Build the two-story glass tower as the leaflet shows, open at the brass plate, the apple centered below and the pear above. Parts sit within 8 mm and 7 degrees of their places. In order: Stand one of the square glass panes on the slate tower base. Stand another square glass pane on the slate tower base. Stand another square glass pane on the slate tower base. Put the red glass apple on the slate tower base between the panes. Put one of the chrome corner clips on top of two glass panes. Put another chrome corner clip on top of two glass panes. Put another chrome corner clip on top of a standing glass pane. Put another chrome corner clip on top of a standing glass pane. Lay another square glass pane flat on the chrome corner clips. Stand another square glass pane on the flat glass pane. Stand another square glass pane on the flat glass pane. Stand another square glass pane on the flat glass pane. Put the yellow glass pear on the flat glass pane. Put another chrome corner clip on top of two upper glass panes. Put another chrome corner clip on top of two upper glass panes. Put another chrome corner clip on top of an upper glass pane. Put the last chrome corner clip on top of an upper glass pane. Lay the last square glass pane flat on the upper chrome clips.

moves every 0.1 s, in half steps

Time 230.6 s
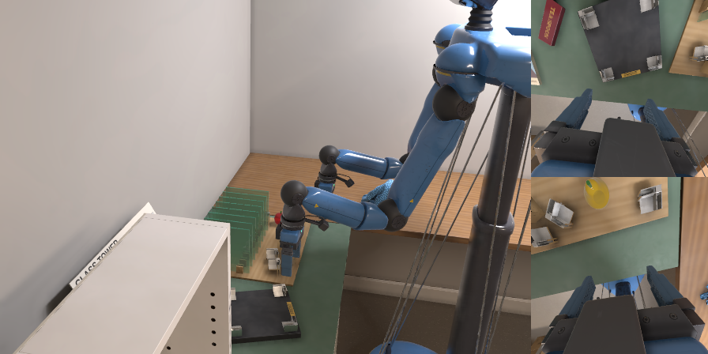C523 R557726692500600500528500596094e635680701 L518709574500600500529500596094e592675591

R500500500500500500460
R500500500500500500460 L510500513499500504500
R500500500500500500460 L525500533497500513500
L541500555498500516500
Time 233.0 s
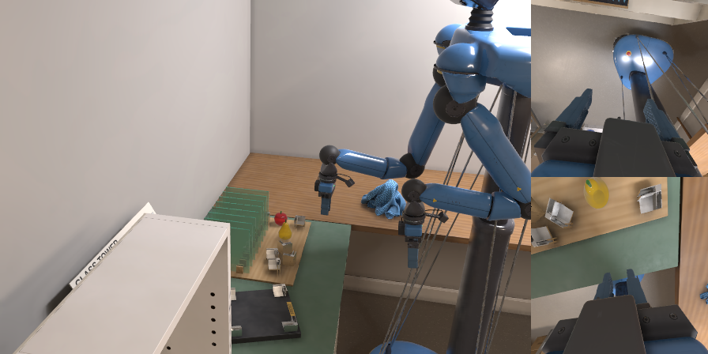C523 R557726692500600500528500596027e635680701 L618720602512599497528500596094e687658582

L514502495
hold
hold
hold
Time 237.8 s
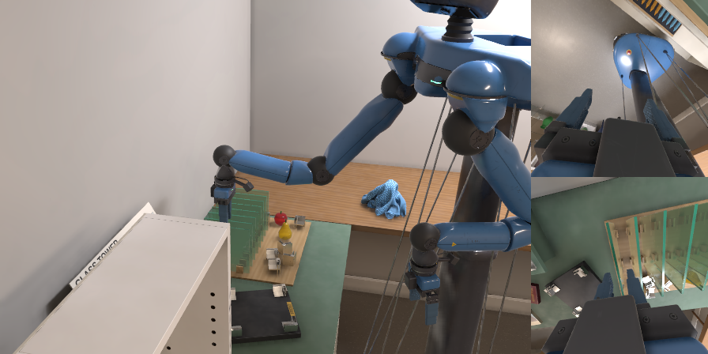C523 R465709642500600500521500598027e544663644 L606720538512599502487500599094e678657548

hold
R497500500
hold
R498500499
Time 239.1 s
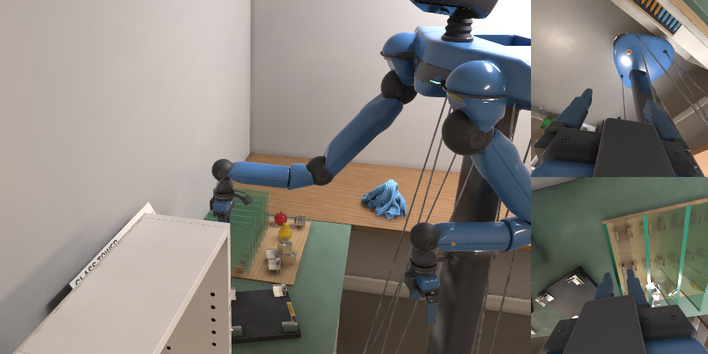C523 R464722642501600500522500598027e544662644 L606720538512599502487500599094e678657548

R500538500
R500532500
R500518500
hold
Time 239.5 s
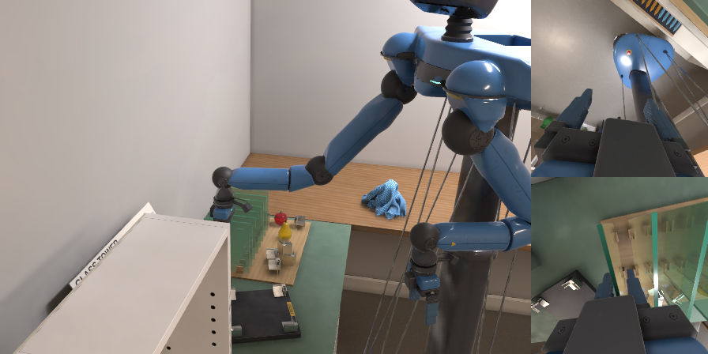C523 R464728642501600500522500598027e543662644 L606720538512599502487500599094e678657548

hold
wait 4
R503498500
hold
R500500500
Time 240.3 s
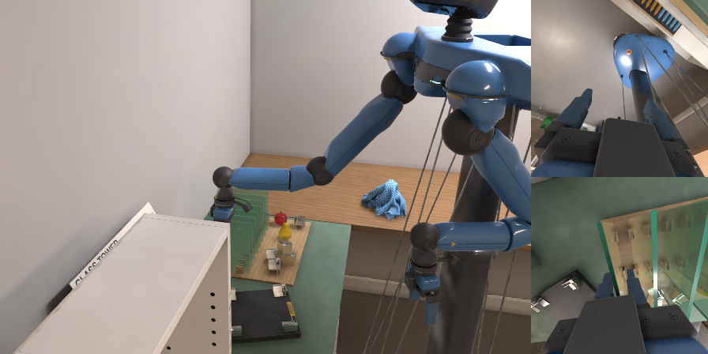C523 R464728642500600500522500598027e544663644 L606720538512599502487500599094e678657548

hold
R500500500500500500473
hold
hold
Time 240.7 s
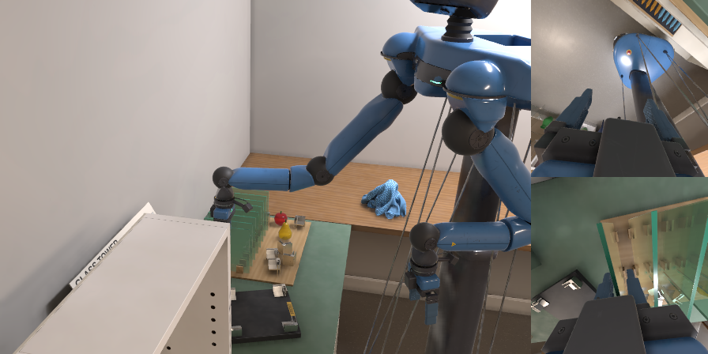C523 R464728642500600500522500598020e544663644 L606720538512599502487500599094e678657548

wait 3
R500498500500500500500
hold
hold
R500474500
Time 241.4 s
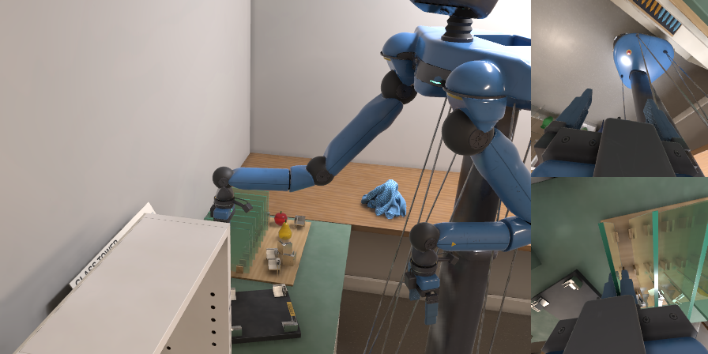C523 R464728641501600500522500598009e544663644 L606720538512599502487500599094e678657548

R500450500
R499436494
R501434483499500502500
R500446462496502502500
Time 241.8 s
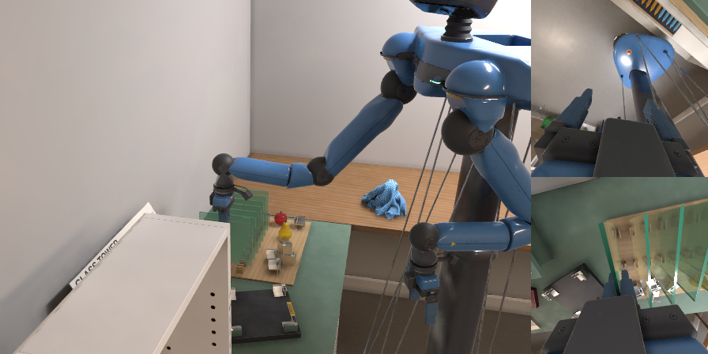C523 R464714639500600499522501598009e544663643 L606720538512599502487500599094e678657548

R497462439494504501500
R497464419499506502500
R503460406505506507500
R513458406514506511500
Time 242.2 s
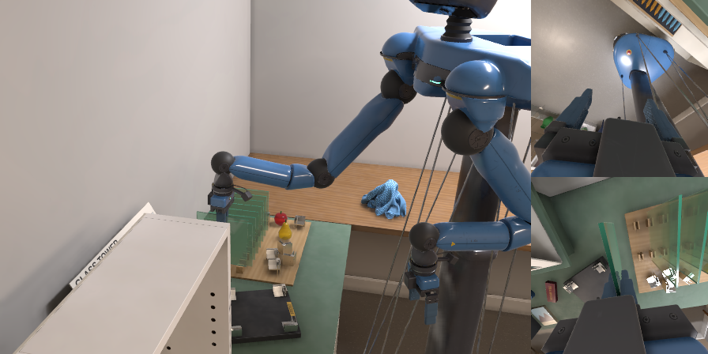C523 R464707620496600501526500596009e543661636 L606720538512599502487500599094e678657548

R521456412523508516500
R530454419530508523500
R538454423533504529500
R546464422529496525500
